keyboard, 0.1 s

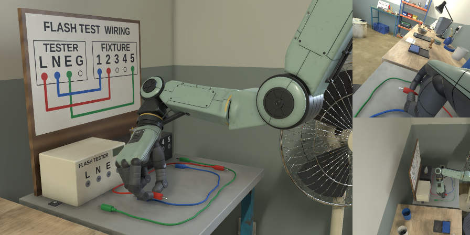R -53 328 721, 23 96 -18, -61 0 -79, 0, tips 22 42 128, 25 68 131, 8 53 77, -13 50 68. Base. Camera 1234, 0 20 98, 100 0 0

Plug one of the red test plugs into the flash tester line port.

> a1 r3 e7 thumb 0 1 0 index 0 -1 -1 middle 0 1 -1
